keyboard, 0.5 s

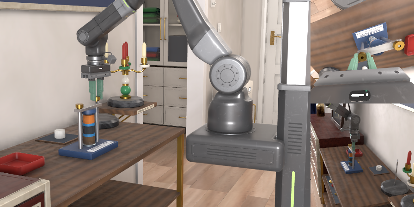R -218 280 1690, 0 100 0, -60 0 -80, 25. Base. Camera 476, 0 18 98, 100 0 0

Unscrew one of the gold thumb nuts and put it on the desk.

> d2 r18 w3 e5 x25
